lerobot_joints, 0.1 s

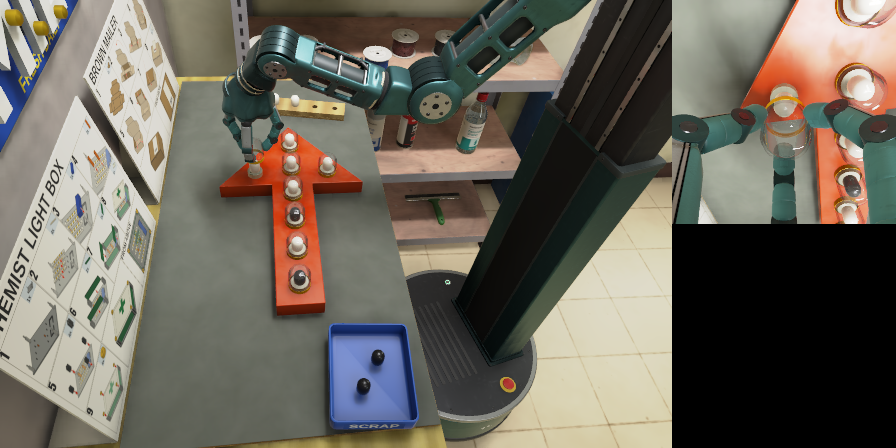R joints 19 29 81 -21 -75 -149, 555 -200 113, 0 0 -100, -63 77 0, 32, tips 0 -23 152, 22 13 152, -20 12 152. Torso joints 816. Base. Camera 679 545 751, -26 -60 -76, -94 33 6
{"j1.pos": 18.6, "j2.pos": 28.6, "j3.pos": 81.2, "j4.pos": -20.8, "j5.pos": -75.1, "j6.pos": -148.8, "grip.pos": 21, "thumb_x.pos": 0.0, "thumb_y.pos": -23.2, "thumb_z.pos": 152.1, "index_x.pos": 22.3, "index_y.pos": 12.9, "index_z.pos": 151.8, "middle_x.pos": -20.3, "middle_y.pos": 11.7, "middle_z.pos": 152.0, "t1.pos": 815.8, "forward.pos": 0.0, "left.pos": 0.0, "turn_left.pos": 0.0}

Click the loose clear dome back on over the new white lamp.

{"j1.pos": 18.5, "j2.pos": 28.6, "j3.pos": 80.7, "j4.pos": -21.0, "j5.pos": -74.7, "j6.pos": -148.4, "grip.pos": 11, "thumb_x.pos": 0.0, "thumb_y.pos": -6.7, "thumb_z.pos": 144.3, "index_x.pos": 1.6, "index_y.pos": 0.8, "index_z.pos": 140.9, "middle_x.pos": 0.6, "middle_y.pos": -0.7, "middle_z.pos": 140.0, "t1.pos": 815.7, "forward.pos": 0.0, "left.pos": 0.0, "turn_left.pos": 0.0}
